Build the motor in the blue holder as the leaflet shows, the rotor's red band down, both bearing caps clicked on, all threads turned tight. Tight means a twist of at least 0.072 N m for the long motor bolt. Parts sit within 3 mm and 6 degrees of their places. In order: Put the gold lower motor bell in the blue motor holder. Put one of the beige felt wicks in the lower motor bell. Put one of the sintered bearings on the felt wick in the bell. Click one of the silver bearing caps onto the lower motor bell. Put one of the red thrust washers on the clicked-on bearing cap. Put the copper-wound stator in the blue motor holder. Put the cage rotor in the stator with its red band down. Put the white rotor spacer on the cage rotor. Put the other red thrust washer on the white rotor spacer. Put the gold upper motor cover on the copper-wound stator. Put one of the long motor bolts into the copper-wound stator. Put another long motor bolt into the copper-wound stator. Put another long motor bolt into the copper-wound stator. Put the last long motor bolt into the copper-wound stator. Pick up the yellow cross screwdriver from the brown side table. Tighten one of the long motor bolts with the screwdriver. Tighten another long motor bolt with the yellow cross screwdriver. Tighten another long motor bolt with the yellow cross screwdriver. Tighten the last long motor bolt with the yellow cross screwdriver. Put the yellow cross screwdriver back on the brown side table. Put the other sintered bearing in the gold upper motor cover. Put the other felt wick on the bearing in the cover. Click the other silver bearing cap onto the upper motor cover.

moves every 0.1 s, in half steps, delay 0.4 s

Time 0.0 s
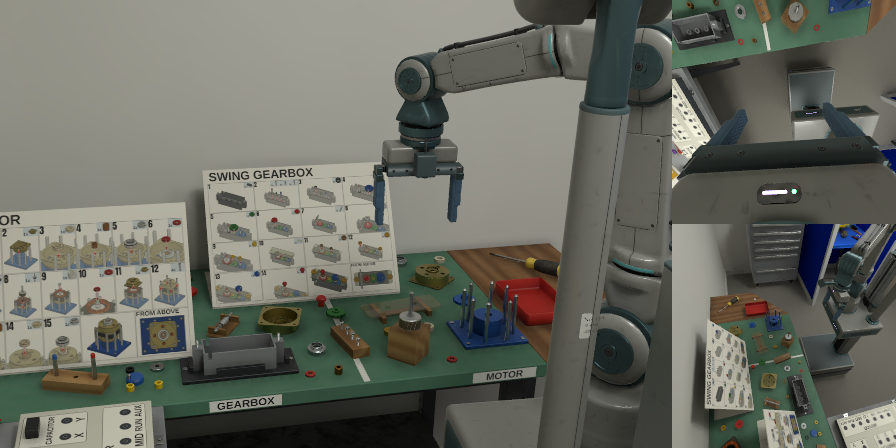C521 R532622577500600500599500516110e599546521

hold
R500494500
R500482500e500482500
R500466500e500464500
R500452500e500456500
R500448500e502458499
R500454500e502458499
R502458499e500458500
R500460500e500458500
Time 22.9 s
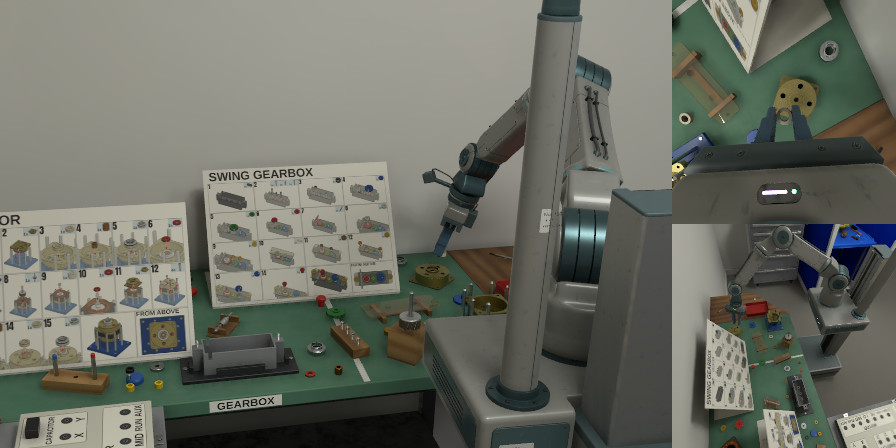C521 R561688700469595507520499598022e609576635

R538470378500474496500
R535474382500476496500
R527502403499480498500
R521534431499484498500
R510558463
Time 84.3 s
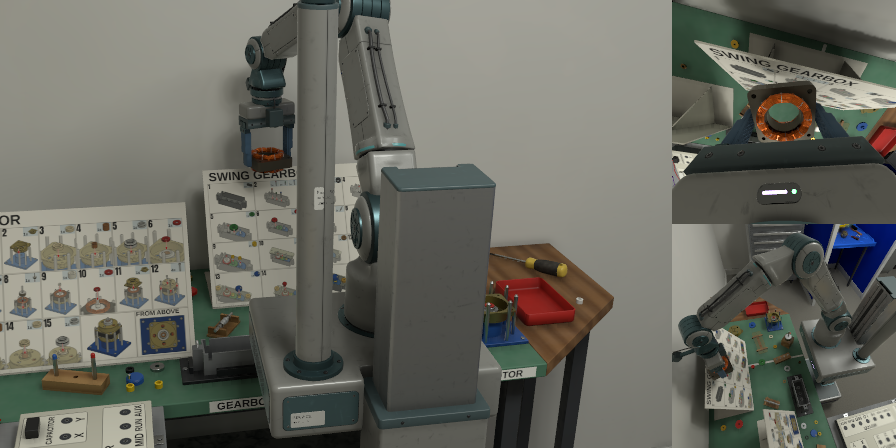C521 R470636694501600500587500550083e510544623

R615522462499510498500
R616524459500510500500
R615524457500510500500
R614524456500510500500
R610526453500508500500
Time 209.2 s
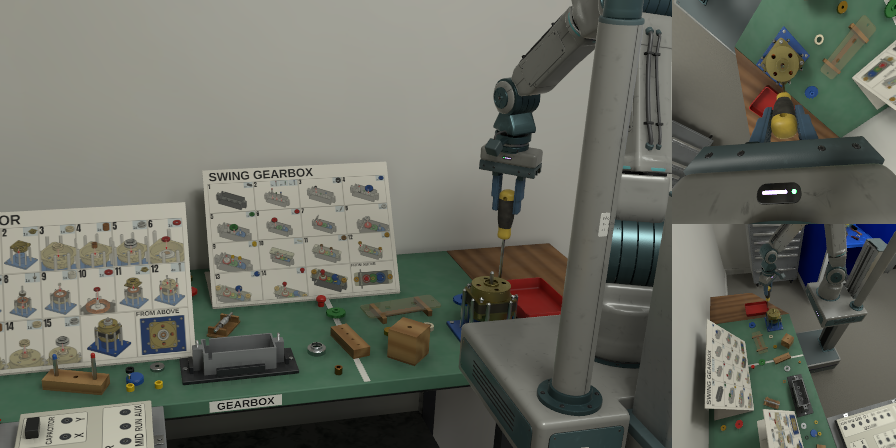C521 R586645654502600504413499550031e613534588

R498506501500598500500
R498506501499618498500
R499506503499620498500
R501506502499620498500
R501506502499620498500
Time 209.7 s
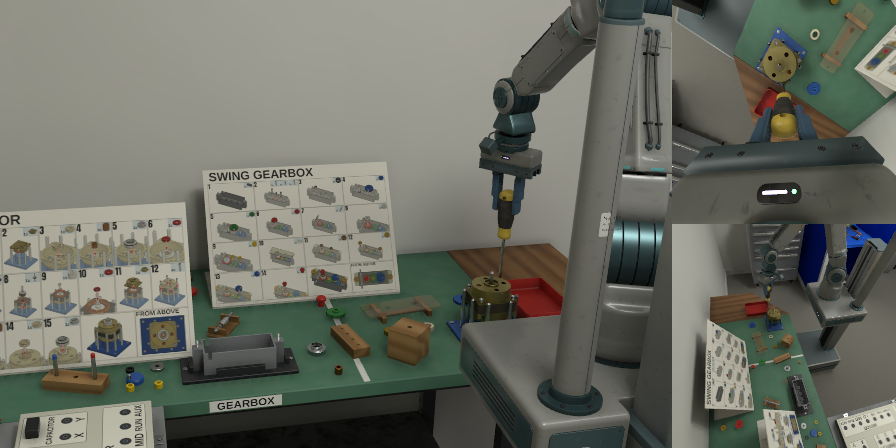C521 R586645654502600504427499568031e613534588

R501506502499620498500
R501506502499620498500
R503506501499620498500
R502506499499620498500
R502506499499620498500
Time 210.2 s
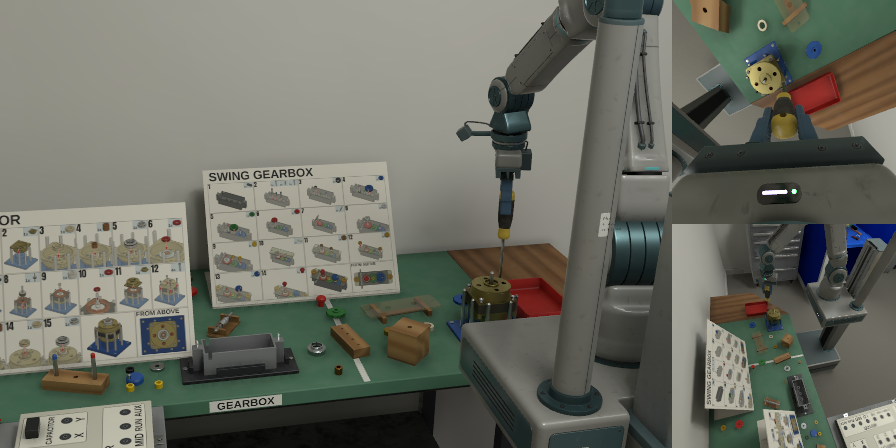C521 R585645655504600500526499596031e608534589

R502506499497620499500
R503506498498620501500
R503506498498620501500
R501506497497620499500
R501506497497620499500
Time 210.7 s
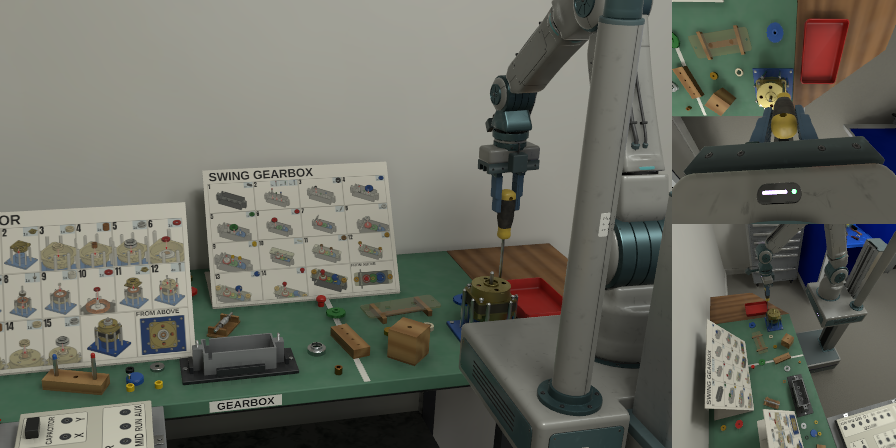C521 R586645656501600496599499511031e603535589

R500506496500620500500
R500506496500620500500
R499506498498620501500
R499506498498622501500
R498506497500620500500
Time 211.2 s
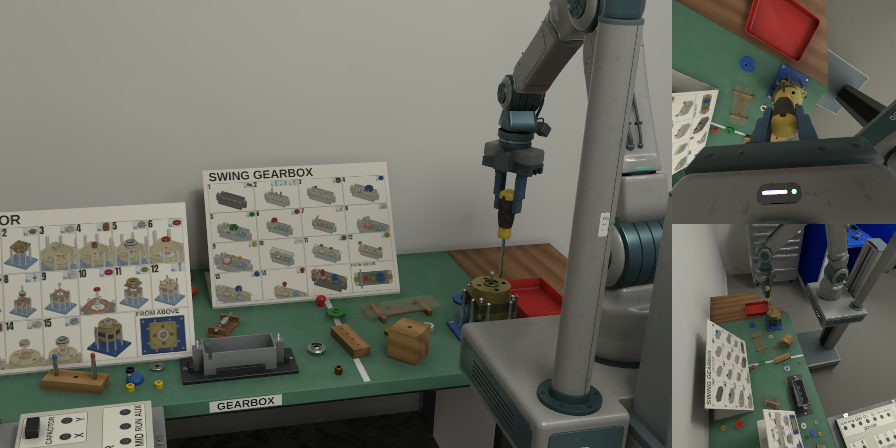C521 R587645655497600497564500423031e601534588

R498504497500612500500
R499498498498572501500
R500492500498520501500
R500490500499458503500
R500494500501410502500
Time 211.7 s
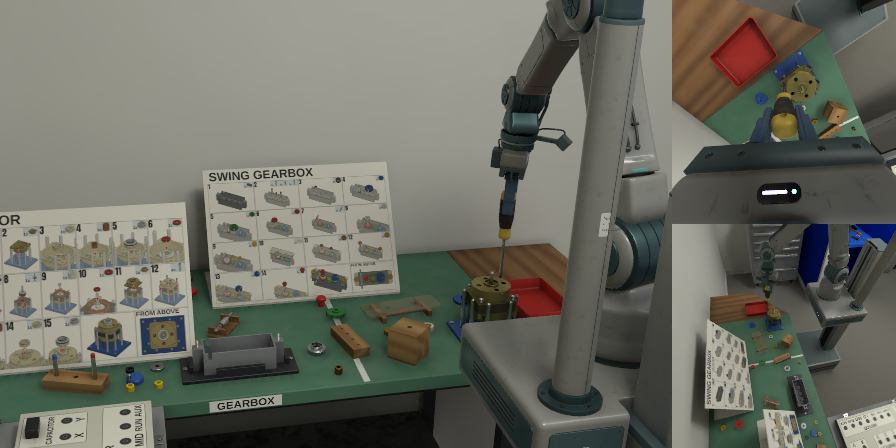C521 R587645655496600501462500407031e598533585

R499498503500388500500
R500500504500384500500
R499500503501384502500
R498500501501382502500
R498498501500382500500
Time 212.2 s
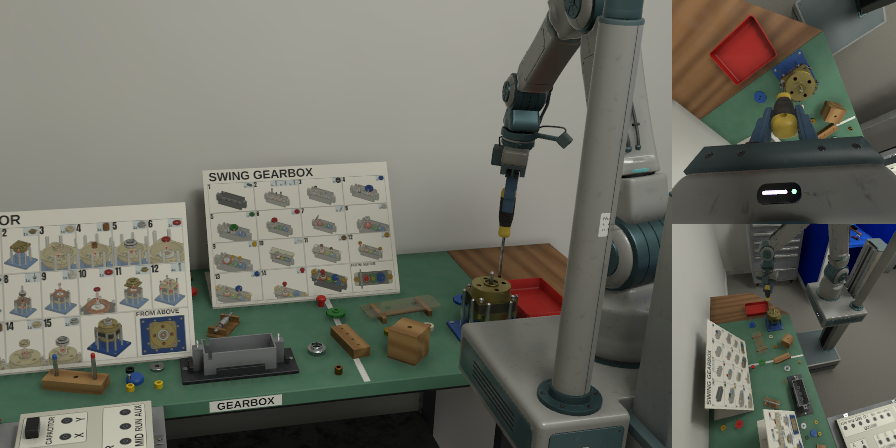C521 R586644655496600500495499400031e599533585

R498500501500382500500
R498500501498384501500
R498500501498384501500
R498500501500382500500
R497500499501382502500
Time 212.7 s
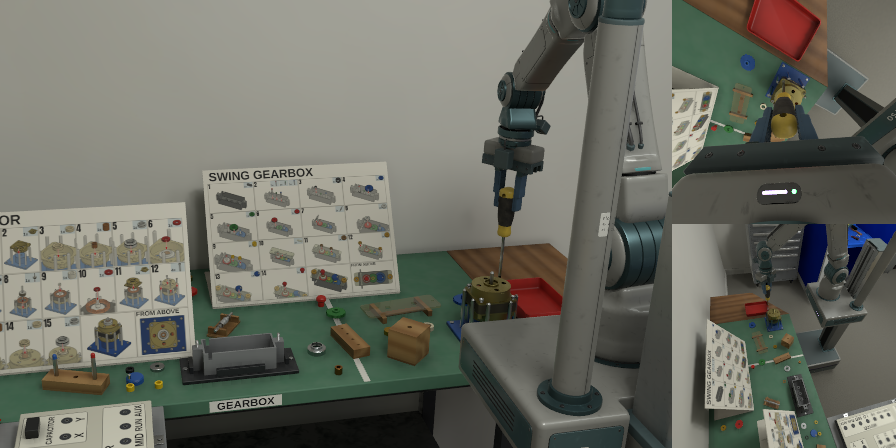C521 R586644655498600496586499450031e601534587

R499498498501384502500
R499498498500384500500
R499500498500384500500
R499500498500382500500
R501500497500382500500
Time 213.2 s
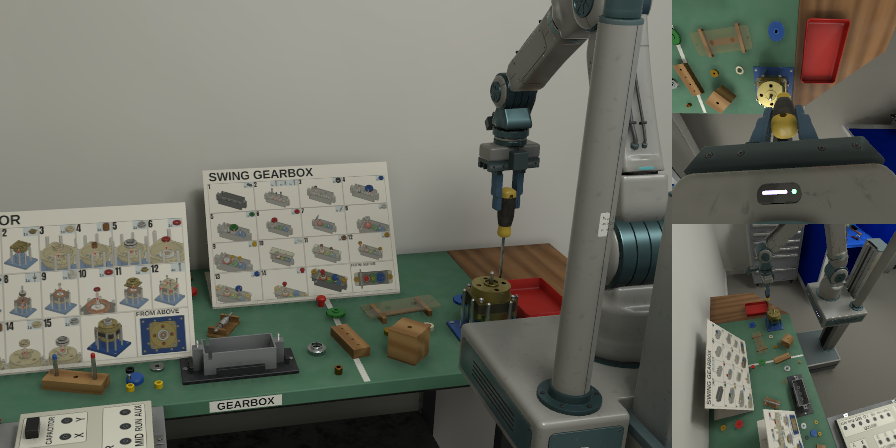C521 R586644655502600496590500544031e603534589

R501498497501384502500
R501498497499384503500
R501500497498382501500
R501500497500382500500
R502500499501392502500
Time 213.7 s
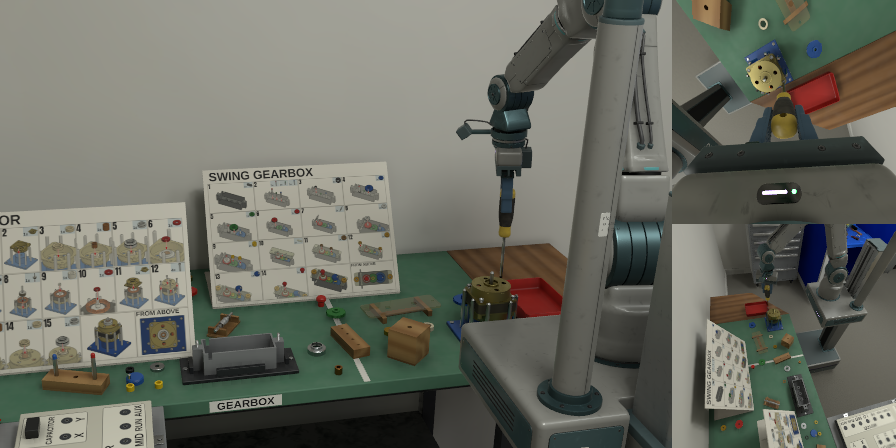C521 R585644655504600501493499600031e608534587

R502506499501432502500
R502514499500474500500
R500512500
hold
hold
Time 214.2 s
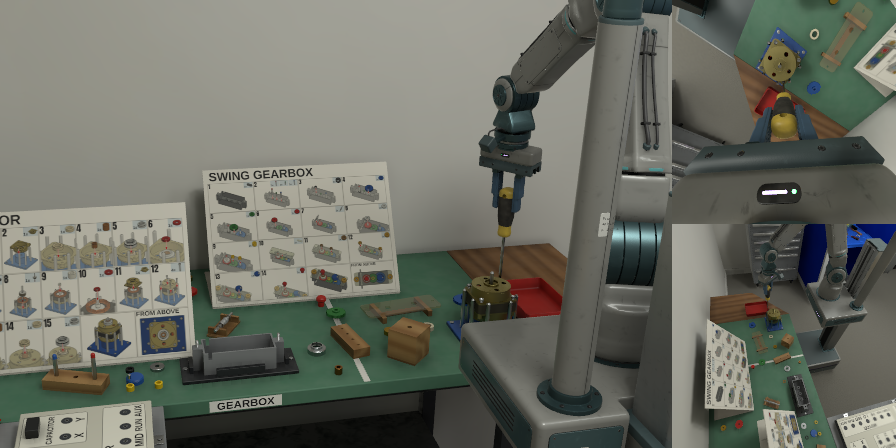C521 R586644654502600504417499555031e611533586

R500504500500550500500
R498504501500598500500
R499504503499618498500
R499504503499620498500
R499504503500620500500
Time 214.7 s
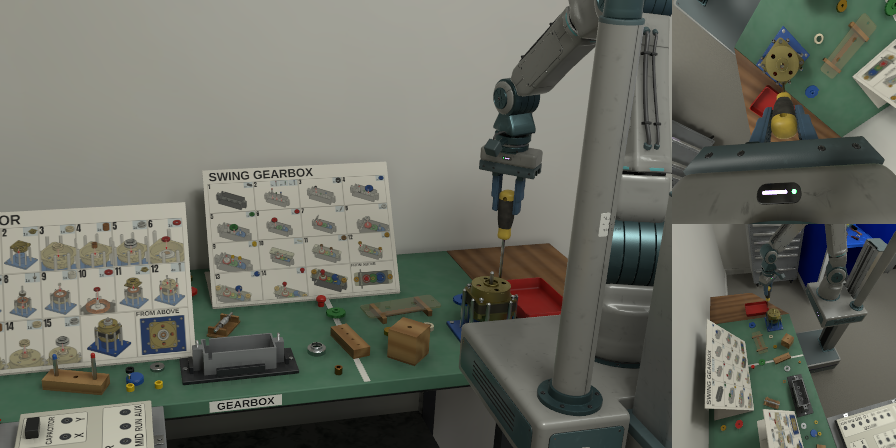C521 R586645654502600504416499554031e612533587

R501504502500620500500
R501506502499620498500
R501506502499620498500
R501506502499620498500
R503506501499620498500
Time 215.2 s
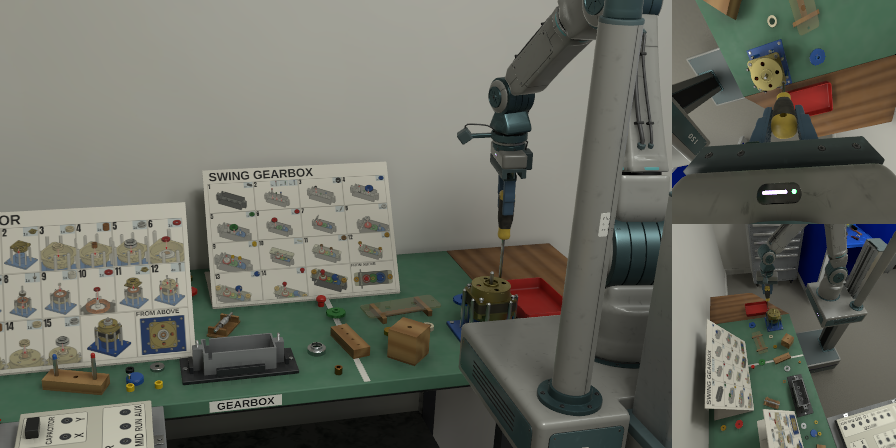C521 R585645655504600501507499600031e607534588

R503506501499620498500
R502506499500620500500
R502506499500620500500
R502506499499620498500
R502506499497620499500
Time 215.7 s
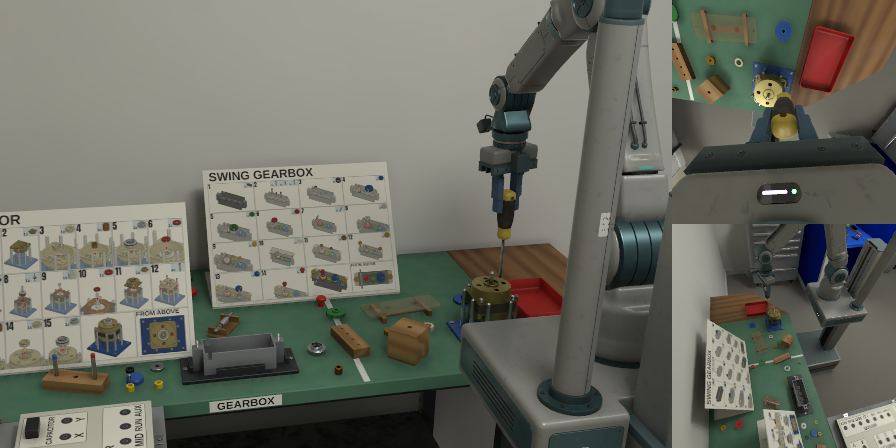C521 R586645656502600496595499530031e603535589

R502506496498620501500
R502506496500620500500
R500506496500620500500
R499506498497620499500
R499506498498620501500
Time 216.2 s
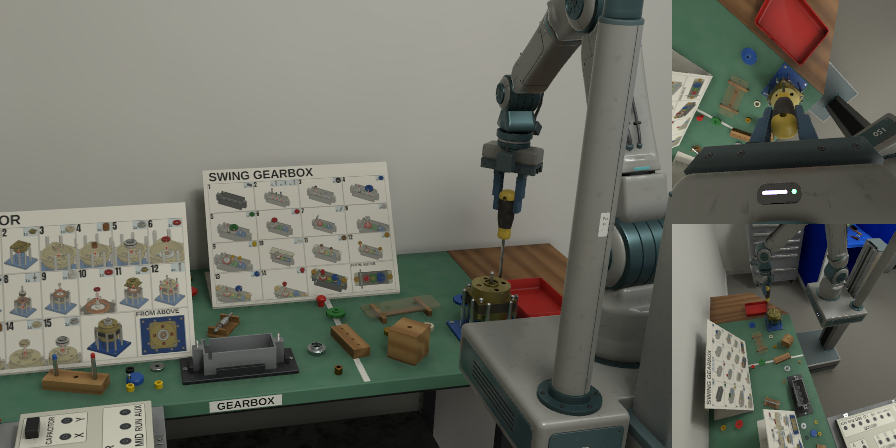C521 R587645656497600497571500429031e600534588

R498506497500622500500
R498504497500614500500
R499498498500572500500
R500492500498520501500
R500490500498458501500
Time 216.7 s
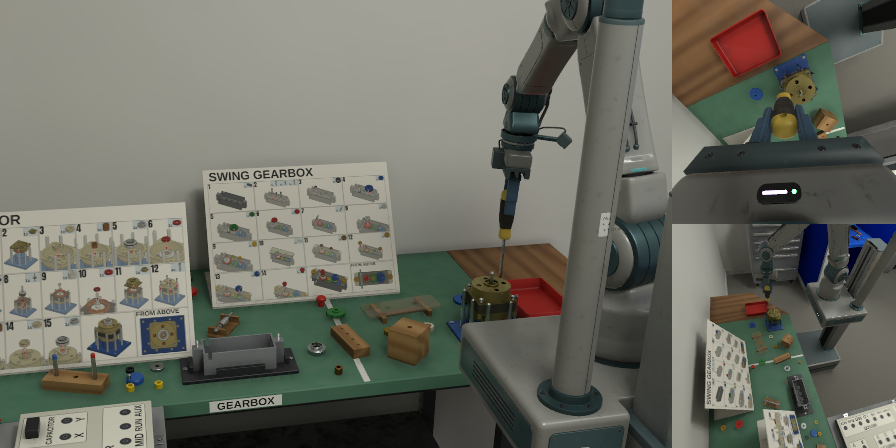C521 R587645655496600501470500405031e597534584

R498494501501410502500
R500498504501388502500
R500498504500382500500
R499500503500382500500
R498500501501382502500
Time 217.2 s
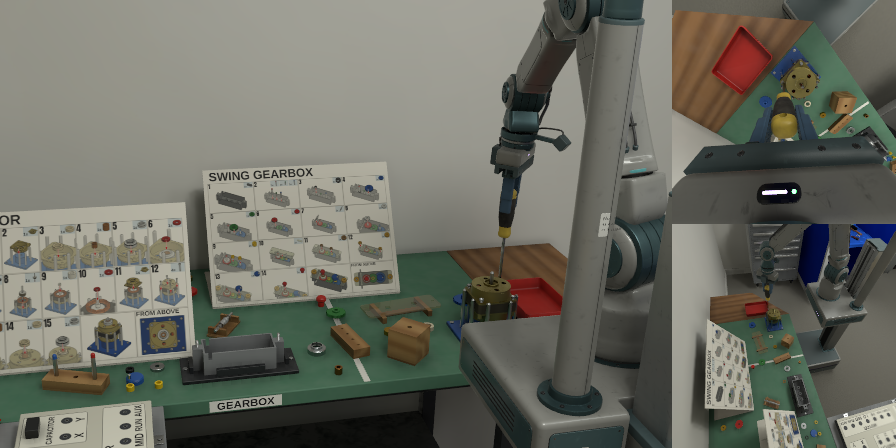C521 R586644655495600500472499404031e597533584

R498500501499384503500
R500500500500384500500
R498500501500382500500
R497498499500382500500
R498500501500384500500
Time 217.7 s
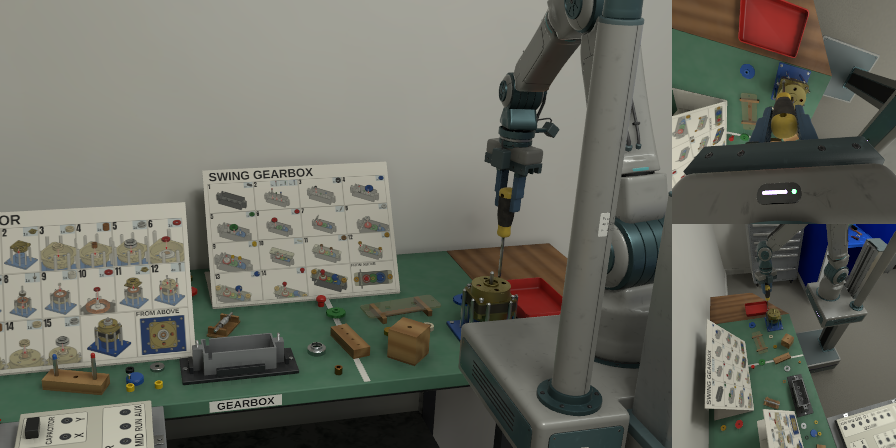C521 R586644655497600496572500431031e600534587

R498500501500384500500
R497500499498384501500
R499498498499382503500
R501498497501382502500
R501500497501384502500
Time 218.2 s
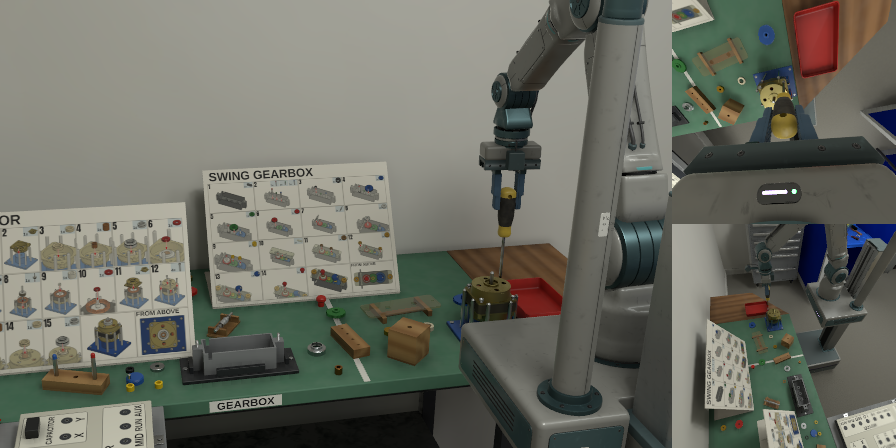C521 R586644656502600496598499521031e602534588

R498500497500384500500
R499500498500382500500
R501498497500382500500
R502498496500384500500
R501500497501384502500
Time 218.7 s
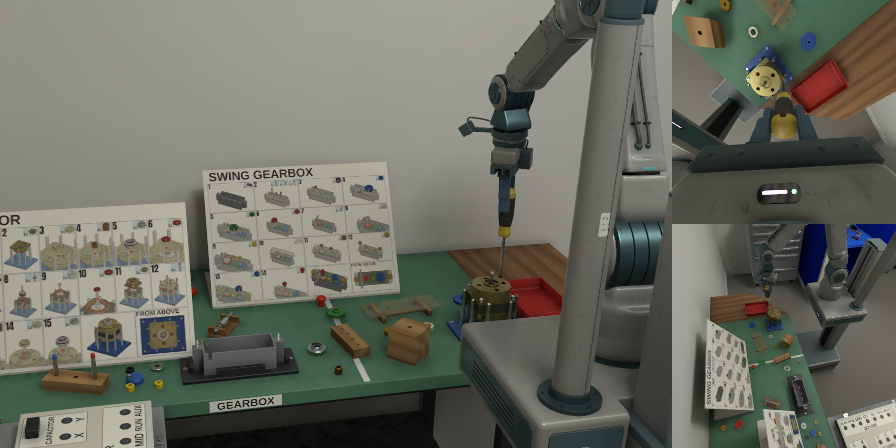C521 R585644655504600499527500596031e605534588

R502502499501390502500
R502506499500430500500
R500512500
R500510500
R500504500500500500500
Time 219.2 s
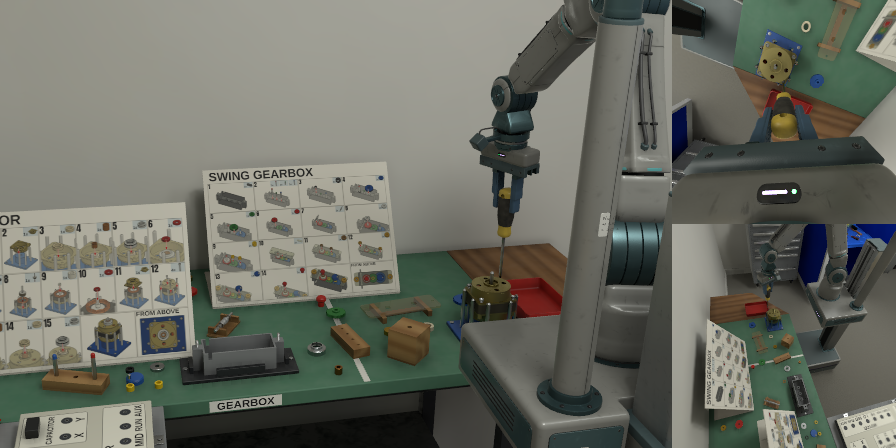C521 R585644654503600504428499569031e609533586

hold
hold
R500506500500548500500
R501506502500598500500
R499506503499618498500
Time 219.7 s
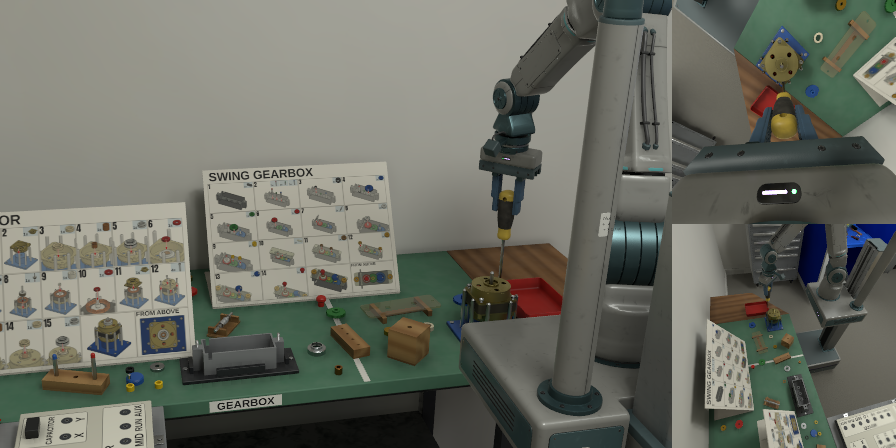C521 R586645654502600504415499552031e611533587

R499506503499618498500
R501506502499618498500
R501506502499618498500
R501506502499618498500
R501506502499620498500
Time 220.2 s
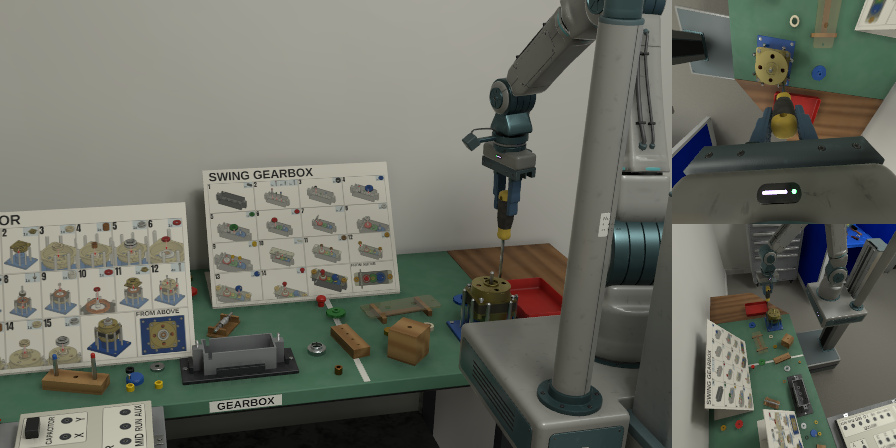C521 R585645655504600502465499594031e608534587

R503506501499620498500
R502506499499618498500
R502506499499618498500
R502506499499616498500
R502506499498600501500
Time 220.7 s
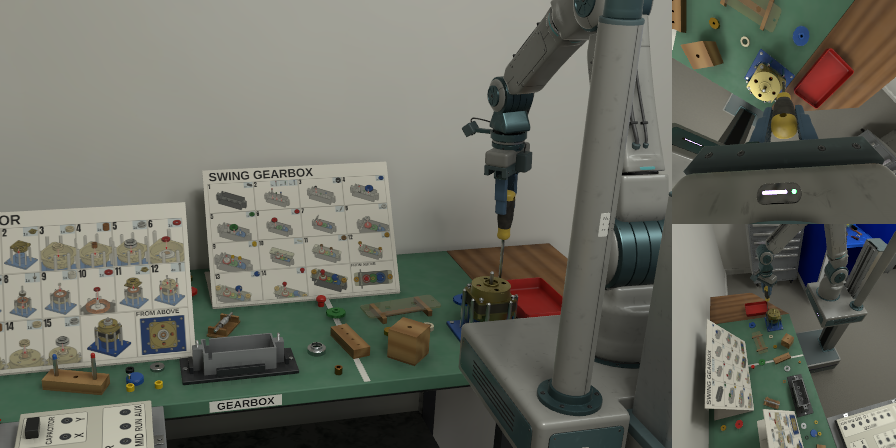C521 R585645655504600498566499575031e604534589

R502506499498580501500
R502506499498572501500
R499506498499570498500
R501506497499570498500
R501506497500566500500
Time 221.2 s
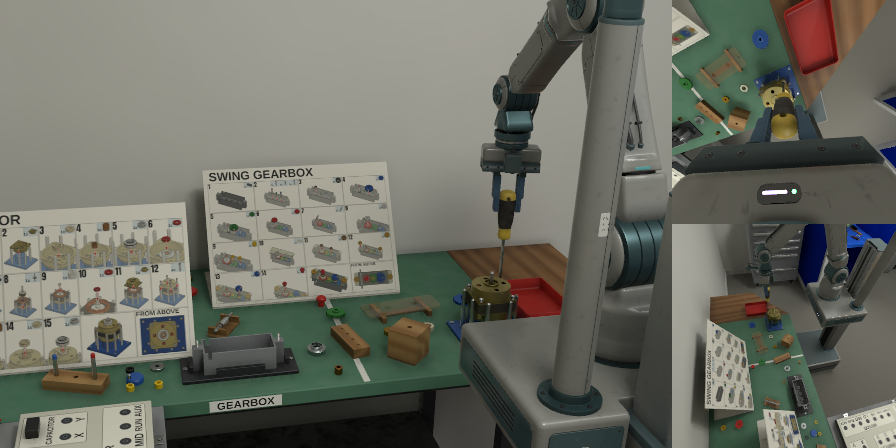C521 R586645656500600496599499487031e601535589

R501506497498552501500
R499506498498534501500
R500506500498526501500
R499506498498526501500
R500500500500492500500
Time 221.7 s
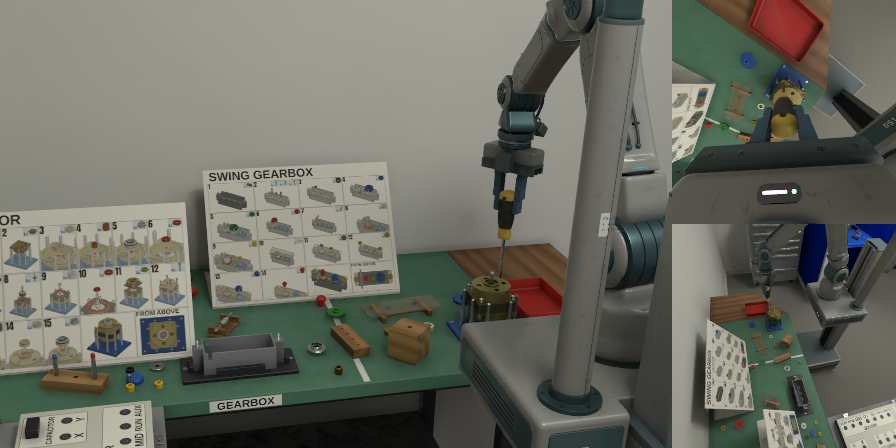C521 R586645655498600497575499434031e599535588

hold
hold
hold
hold
R500484500
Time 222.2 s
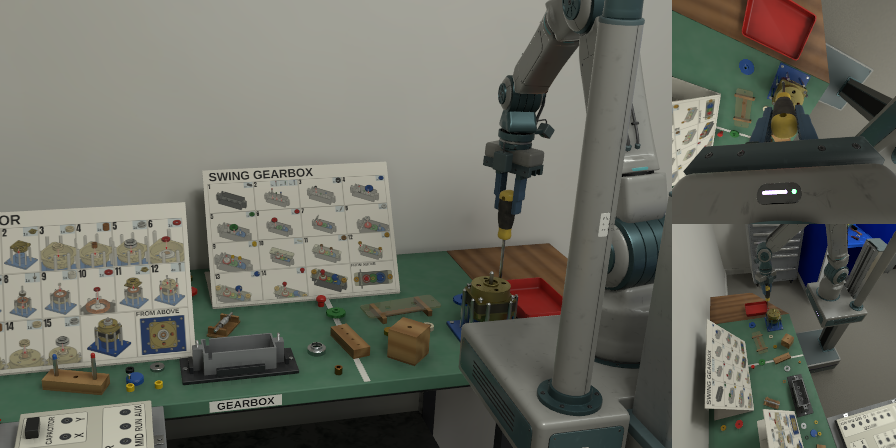C521 R587645655497600496569499428031e599534587

R500470500500496500500
R499458498500476500500
R498456497500452500500
R497456495500428500500
R494462490500410500500
R490468483501402502500
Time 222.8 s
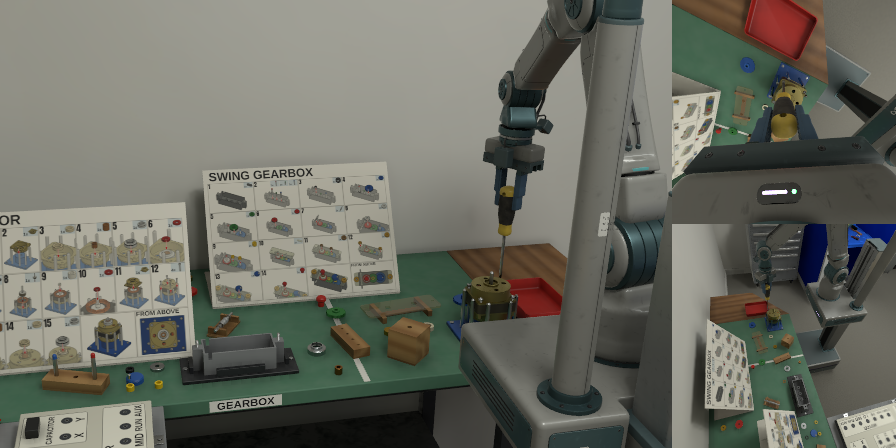C521 R587641655497600496571499430031e600533585

R486474478501398502500
R487480475500398500500
R484488474500398500500
R484494474498398501500
R484498474498398501500
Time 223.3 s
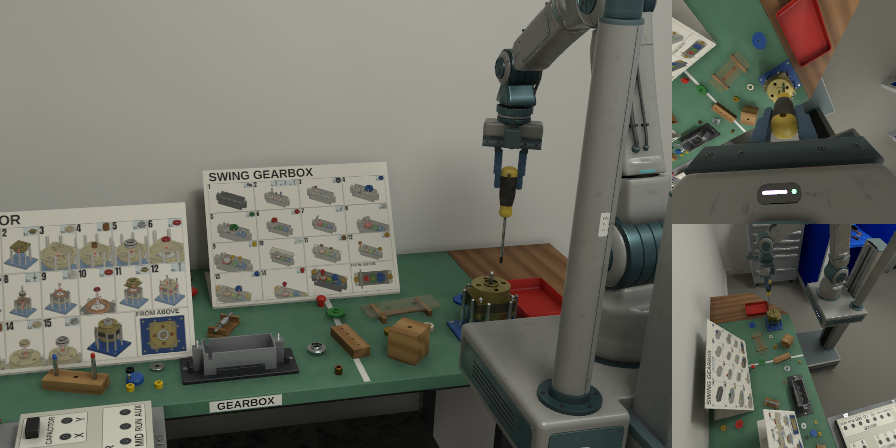C521 R585631652500600496600500498031e603531578

R484500474501398502500
R483500473501398502500
R483500473500398500500
R483502473498398501500
R482506474498398501500
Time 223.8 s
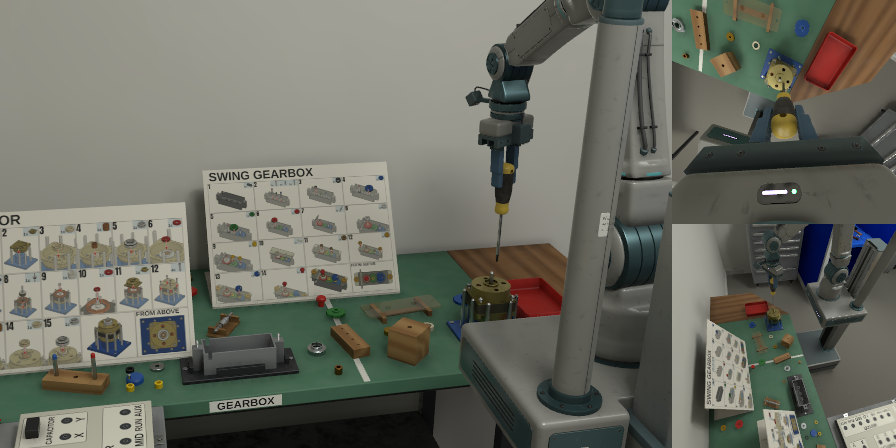C521 R581629646503600497567500574031e605530574

R482508474501398502500
R483518476501400502500
R485528479498404501500
R491538485498422501500
R496542493500442500500
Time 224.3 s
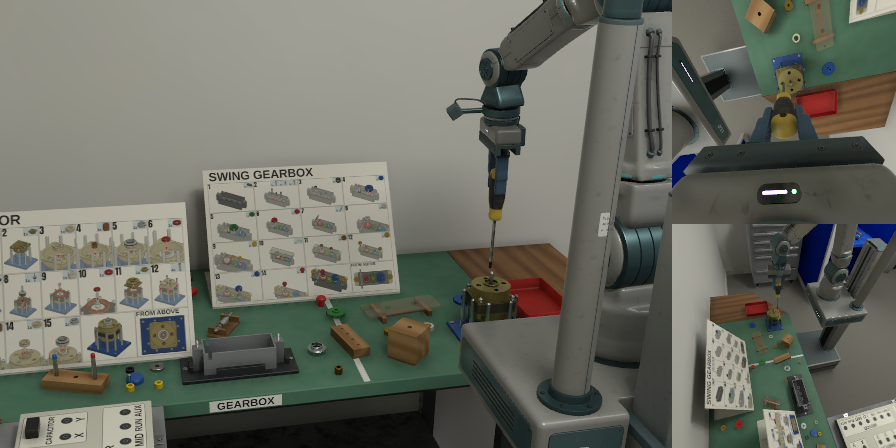C521 R576629639503600501479500598031e606528568

R499538498500468500500
R502530499
R500516500
hold
hold
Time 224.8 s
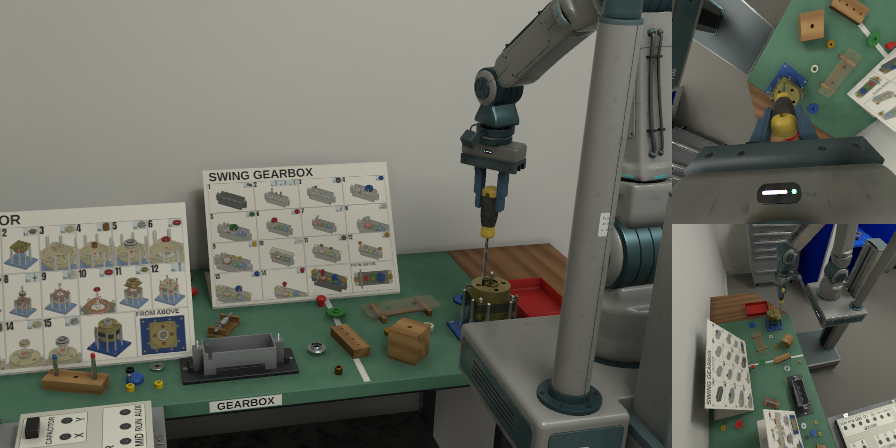C521 R573639634502600503415500552031e605529570

R500500500
hold
hold
hold
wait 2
R498504501502534499500
